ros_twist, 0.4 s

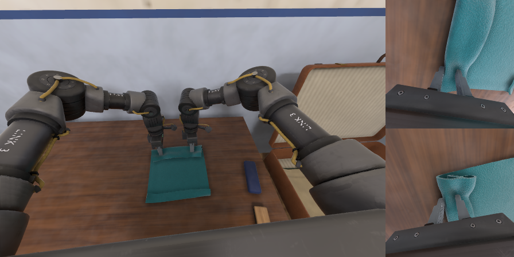R 508 -40 142, -17 0 -99, -99 -2 17, 27. L 504 123 142, -17 0 -99, -99 -2 17, 28. Base. Head -6 49. Camera 127 -8 732, 66 -7 -75, -10 -100 0

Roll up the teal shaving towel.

right_twist: {linear: {x: -0.018, y: 0.002, z: 0.006}, angular: {x: 0.01, y: -0.19, z: 0.00}}
right_gripper: {position: 0.016}
left_twist: {linear: {x: -0.019, y: 0.000, z: 0.006}, angular: {x: -0.01, y: -0.21, z: 0.00}}
left_gripper: {position: 0.016}
cmd_vel: {linear: {x: 0.000, y: 0.000}, angular: {z: 0.000}}
head: {pan: 0.00, tilt: 0.00}
